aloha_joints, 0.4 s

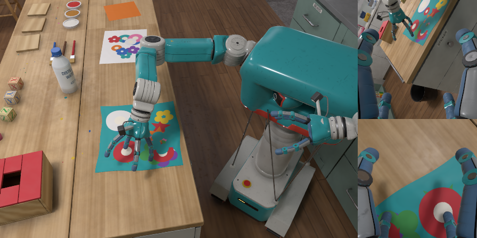R joints 85 72 -55 94 -106 72 -8, 649 -329 54, 57 6 -82, -50 -77 -40, 126, tips 0 -70 123, 70 0 124, 0 69 124, -69 0 123. L joints 71 43 -18 137 71 -73 113, 407 30 178, 38 -85 -37, -92 -37 -10, 126, tips 0 70 123, 70 0 123, 0 -70 123, -70 0 123. Torso joints 182. Camera 982 97 799, -55 -39 -74, -58 82 0
[1.245, 0.753, -0.321, 2.398, 1.233, -1.273, 1.980, 1.00, 0.000, 0.070, 0.123, 0.070, 0.000, 0.123, 0.000, -0.070, 0.123, -0.070, 0.000, 0.123, 1.479, 1.261, -0.955, 1.647, -1.853, 1.263, -0.143, 1.00, 0.000, -0.070, 0.123, 0.070, 0.000, 0.124, 0.000, 0.069, 0.124, -0.069, 0.000, 0.123, 0.182]

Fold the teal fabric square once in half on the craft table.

[1.329, 0.641, -0.452, 2.267, 1.104, -1.294, 2.115, 0.75, 0.000, 0.056, 0.123, 0.050, 0.000, 0.123, 0.000, -0.050, 0.123, -0.050, 0.000, 0.123, 1.490, 1.250, -0.956, 1.591, -1.848, 1.268, -0.170, 0.74, 0.000, -0.056, 0.123, 0.051, 0.000, 0.124, 0.000, 0.050, 0.124, -0.050, 0.000, 0.123, 0.181]
